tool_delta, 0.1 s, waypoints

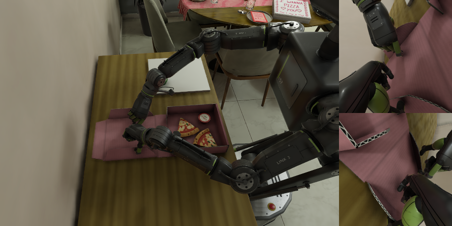R -152 869 668, -59 79 18, -3 20 -98, 36, tips 15 12 112, 15 83 113, 6 44 74, -10 40 66, -22 40 59. L -144 849 513, -47 87 -12, 43 10 -90, 36, tips 16 -12 112, 15 -82 113, 6 -43 75, -10 -40 66, -21 -39 60. Base. Camera 1683, 1 78 62, 100 -1 0

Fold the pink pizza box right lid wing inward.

R502502503501500500501t500501499i501506502m500500501r500500500l501500500 L500524507496490529499t500501500i500500500m500499500r500500500l500500500 B500500500
